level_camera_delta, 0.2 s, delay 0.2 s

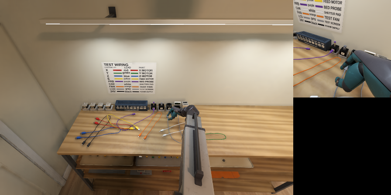R 175 770 695, -49 87 -3, -6 0 100, 12, tips 15 26 122, 15 69 123, 6 36 86, -9 31 78, -19 32 70. Base. Camera 1704, 0 64 77, 100 0 0

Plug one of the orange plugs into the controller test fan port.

R406500472500446501500t500500500i500500500m500500500r500500500l500500501 B500500500
